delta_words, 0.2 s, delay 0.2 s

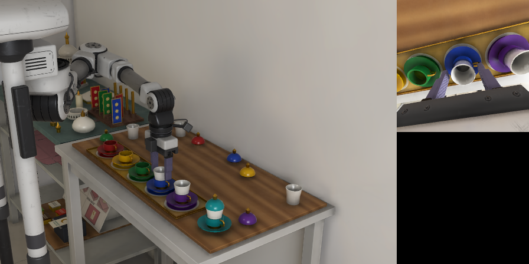R -104 723 1503, -1 100 -1, 59 0 -81, 62. Base. Camera 1555, 0 37 93, 100 -1 0

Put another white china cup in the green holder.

R right 19 up 39 near 3 tipaway 0 B500500500
